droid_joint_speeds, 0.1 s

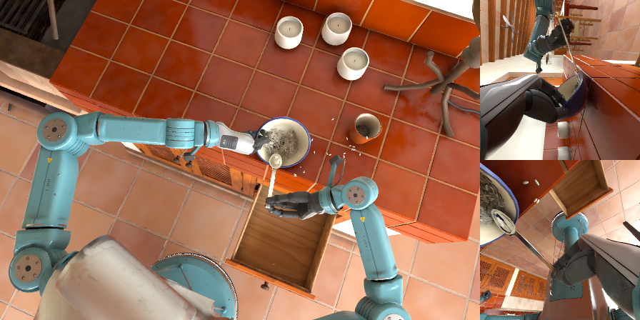R joints 91 60 -66 98 -44 93 -50, 454 -175 953, -27 96 -6, -34 -16 -93, 0, tips 13 37 124, 18 50 125, 4 50 125. L joints 105 25 -85 99 66 -29 -23, 610 -78 955, 68 -31 -67, 17 95 -26, 0, tips 16 -42 124, 23 -55 124, 4 -56 125. Torso joints 155. Camera 305 -156 1857, 24 10 -97, 37 -93 -1

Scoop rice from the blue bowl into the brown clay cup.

[-0.12, -0.01, 0.03, -0.03, -0.14, -0.20, -0.26, 1.00, 0.000, 0.000, 0.000, 0.000, 0.000, 0.000, 0.000, 0.000, 0.000, 0.00, -0.01, 0.00, 0.00, -0.01, -0.01, 0.01, 1.00, 0.000, 0.000, 0.000, 0.000, 0.000, 0.000, 0.000, 0.000, 0.000, 0.000]
